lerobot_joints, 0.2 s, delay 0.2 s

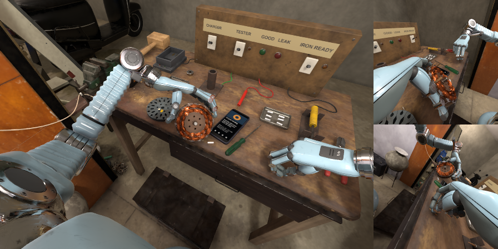R joints 33 42 -12 107 86 -82 -47, 473 -95 775, 0 -2 -100, 10 100 -2, 0, tips 16 84 125, 25 93 127, 6 92 127, -9 63 66, -21 61 58. L joints 27 43 11 94 94 -93 -16, 486 210 823, -45 -37 -81, -66 75 3, 108, tips 16 -13 121, 25 -165 121, 7 -165 122, -11 -166 117, -28 -163 96. Torso joints 272. Camera 156 39 1223, 56 32 -76, 50 -87 0
{"right_j1.pos": 33.3, "right_j2.pos": 42.4, "right_j3.pos": -12.3, "right_j4.pos": 106.6, "right_j5.pos": 85.7, "right_j6.pos": -81.9, "right_j7.pos": -47.3, "right_grip.pos": 0, "right_thumb_x.pos": 16.1, "right_thumb_y.pos": 83.9, "right_thumb_z.pos": 124.8, "right_index_x.pos": 25.2, "right_index_y.pos": 93.4, "right_index_z.pos": 126.6, "right_middle_x.pos": 6.3, "right_middle_y.pos": 92.4, "right_middle_z.pos": 126.8, "right_ring_x.pos": -9.4, "right_ring_y.pos": 62.8, "right_ring_z.pos": 66.2, "right_little_x.pos": -20.6, "right_little_y.pos": 60.9, "right_little_z.pos": 58.0, "left_j1.pos": 27.3, "left_j2.pos": 43.0, "left_j3.pos": 11.4, "left_j4.pos": 93.9, "left_j5.pos": 94.3, "left_j6.pos": -92.6, "left_j7.pos": -15.8, "left_grip.pos": 100, "left_thumb_x.pos": 15.8, "left_thumb_y.pos": -12.6, "left_thumb_z.pos": 120.9, "left_index_x.pos": 24.9, "left_index_y.pos": -164.7, "left_index_z.pos": 121.4, "left_middle_x.pos": 6.8, "left_middle_y.pos": -164.7, "left_middle_z.pos": 121.5, "left_ring_x.pos": -11.4, "left_ring_y.pos": -165.6, "left_ring_z.pos": 116.8, "left_little_x.pos": -28.1, "left_little_y.pos": -162.9, "left_little_z.pos": 95.6, "t1.pos": 271.8}

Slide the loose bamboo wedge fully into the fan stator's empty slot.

{"right_j1.pos": 33.0, "right_j2.pos": 43.3, "right_j3.pos": -11.4, "right_j4.pos": 106.6, "right_j5.pos": 86.7, "right_j6.pos": -82.5, "right_j7.pos": -47.8, "right_grip.pos": 0, "right_thumb_x.pos": 17.3, "right_thumb_y.pos": 89.8, "right_thumb_z.pos": 122.8, "right_index_x.pos": 24.5, "right_index_y.pos": 89.9, "right_index_z.pos": 125.7, "right_middle_x.pos": 6.1, "right_middle_y.pos": 87.9, "right_middle_z.pos": 125.9, "right_ring_x.pos": -9.5, "right_ring_y.pos": 63.0, "right_ring_z.pos": 64.0, "right_little_x.pos": -20.0, "right_little_y.pos": 61.0, "right_little_z.pos": 56.6, "left_j1.pos": 27.3, "left_j2.pos": 43.1, "left_j3.pos": 11.4, "left_j4.pos": 93.9, "left_j5.pos": 94.3, "left_j6.pos": -92.6, "left_j7.pos": -15.8, "left_grip.pos": 100, "left_thumb_x.pos": 15.6, "left_thumb_y.pos": -12.5, "left_thumb_z.pos": 120.8, "left_index_x.pos": 25.0, "left_index_y.pos": -164.7, "left_index_z.pos": 121.3, "left_middle_x.pos": 6.8, "left_middle_y.pos": -165.4, "left_middle_z.pos": 121.7, "left_ring_x.pos": -11.4, "left_ring_y.pos": -165.4, "left_ring_z.pos": 116.9, "left_little_x.pos": -28.0, "left_little_y.pos": -162.9, "left_little_z.pos": 95.6, "t1.pos": 271.8}
